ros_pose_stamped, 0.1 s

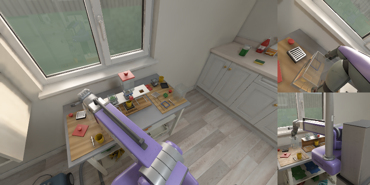R 670 125 204, 0 1 -100, 99 -10 -1, 83, tips 14 1 123, 24 100 120, 7 98 123, -8 28 64, -17 31 56. Base. Camera 22 125 874, 58 -41 -71, -58 -82 0
pose: {position: {x: 0.6704, y: 0.1251, z: 0.2042}, orientation: {x: -0.742, y: -0.670, z: -0.002, w: 0.005}}
gripper: {position: 0.0828}
thumb: {thumb_x: 0.0145, thumb_y: 0.0010, thumb_z: 0.1228}
index: {index_x: 0.0237, index_y: 0.0999, index_z: 0.1203}
middle: {middle_x: 0.0066, middle_y: 0.0978, middle_z: 0.1229}
ring: {ring_x: -0.0078, ring_y: 0.0285, ring_z: 0.0642}
little: {little_x: -0.0169, little_y: 0.0312, little_z: 0.0562}
base: {forward: 0.0000, left: 0.0000, turn_left: 0.000}

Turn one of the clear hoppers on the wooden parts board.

pose: {position: {x: 0.6706, y: 0.1256, z: 0.1933}, orientation: {x: -0.743, y: -0.669, z: -0.003, w: 0.006}}
gripper: {position: 0.0681}
thumb: {thumb_x: 0.0164, thumb_y: 0.0408, thumb_z: 0.1160}
index: {index_x: 0.0226, index_y: 0.0825, index_z: 0.1233}
middle: {middle_x: 0.0066, middle_y: 0.0736, middle_z: 0.1209}
ring: {ring_x: -0.0081, ring_y: 0.0286, ring_z: 0.0633}
little: {little_x: -0.0164, little_y: 0.0312, little_z: 0.0568}
base: {forward: -0.0001, left: 0.0000, turn_left: 0.000}
